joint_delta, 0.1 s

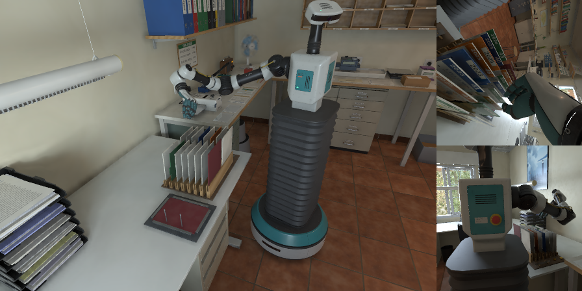R joints 37 58 80 100 -98 -107, 497 -463 344, 56 11 -82, -20 98 0, 13, tips 15 33 124, 21 61 126, 4 61 126, -12 62 122, -28 64 109. Torso joints 382. Base. Camera 1331 415 864, -67 -54 -51, -61 79 -4

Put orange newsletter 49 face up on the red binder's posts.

R499501501502502500500t500500500i500500500l500500500 B508497529
